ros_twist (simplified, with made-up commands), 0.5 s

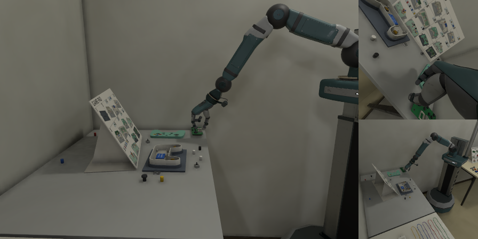R 569 -374 857, -12 -21 -97, 95 -31 -5, 15, tips 15 25 124, 16 68 125, 6 44 74. Base. Camera 1049 744 1178, -31 -92 -23, -95 32 -1

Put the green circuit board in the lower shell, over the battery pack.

twist: {linear: {x: -0.080, y: -0.207, z: 0.006}, angular: {x: -0.18, y: 0.02, z: -0.14}}
gripper: {position: 0.015}
thumb: {thumb_x: 0.000, thumb_y: 0.000, thumb_z: 0.000}
index: {index_x: 0.000, index_y: 0.000, index_z: 0.000}
middle: {middle_x: 0.000, middle_y: 0.000, middle_z: 0.000}
cmd_vel: {linear: {x: 0.000, y: 0.000}, angular: {z: 0.000}}
